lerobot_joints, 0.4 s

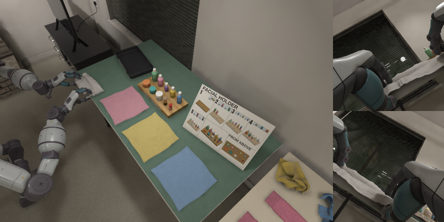R joints 73 46 -63 120 -40 -54 88, 786 -89 5, 84 14 -53, 52 10 85, 30, tips 22 32 153, 30 83 155, 6 83 154. L joints 80 50 -71 120 -40 -56 94, 789 100 5, 84 -14 -53, -52 9 -85, 31, tips 22 -32 153, 30 -83 155, 6 -83 154. Torso joints 281. Base. Camera 664 -1179 1054, 36 48 -80, 79 -61 -1
{"right_j1.pos": 73.0, "right_j2.pos": 46.5, "right_j3.pos": -62.8, "right_j4.pos": 120.4, "right_j5.pos": -40.0, "right_j6.pos": -53.8, "right_j7.pos": 88.2, "right_grip.pos": 25, "right_thumb_x.pos": 21.5, "right_thumb_y.pos": 32.3, "right_thumb_z.pos": 153.5, "right_index_x.pos": 29.7, "right_index_y.pos": 82.6, "right_index_z.pos": 154.7, "right_middle_x.pos": 6.1, "right_middle_y.pos": 83.1, "right_middle_z.pos": 154.4, "left_j1.pos": 79.9, "left_j2.pos": 49.5, "left_j3.pos": -70.9, "left_j4.pos": 120.2, "left_j5.pos": -40.2, "left_j6.pos": -56.4, "left_j7.pos": 94.2, "left_grip.pos": 26, "left_thumb_x.pos": 21.5, "left_thumb_y.pos": -31.5, "left_thumb_z.pos": 153.4, "left_index_x.pos": 29.9, "left_index_y.pos": -83.0, "left_index_z.pos": 154.8, "left_middle_x.pos": 5.9, "left_middle_y.pos": -82.9, "left_middle_z.pos": 154.4, "t1.pos": 280.8, "forward.pos": 0.0, "left.pos": 0.0, "turn_left.pos": 0.0}

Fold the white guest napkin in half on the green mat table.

{"right_j1.pos": 73.0, "right_j2.pos": 46.6, "right_j3.pos": -62.7, "right_j4.pos": 120.9, "right_j5.pos": -39.7, "right_j6.pos": -54.1, "right_j7.pos": 87.9, "right_grip.pos": 12, "right_thumb_x.pos": 21.6, "right_thumb_y.pos": 40.4, "right_thumb_z.pos": 153.5, "right_index_x.pos": 29.6, "right_index_y.pos": 72.9, "right_index_z.pos": 154.8, "right_middle_x.pos": 6.2, "right_middle_y.pos": 75.1, "right_middle_z.pos": 154.4, "left_j1.pos": 79.8, "left_j2.pos": 49.7, "left_j3.pos": -70.8, "left_j4.pos": 120.7, "left_j5.pos": -39.9, "left_j6.pos": -56.7, "left_j7.pos": 93.8, "left_grip.pos": 14, "left_thumb_x.pos": 21.6, "left_thumb_y.pos": -38.6, "left_thumb_z.pos": 153.4, "left_index_x.pos": 29.9, "left_index_y.pos": -73.2, "left_index_z.pos": 154.8, "left_middle_x.pos": 5.9, "left_middle_y.pos": -74.9, "left_middle_z.pos": 154.5, "t1.pos": 280.8, "forward.pos": -0.1, "left.pos": 0.1, "turn_left.pos": 0.0}
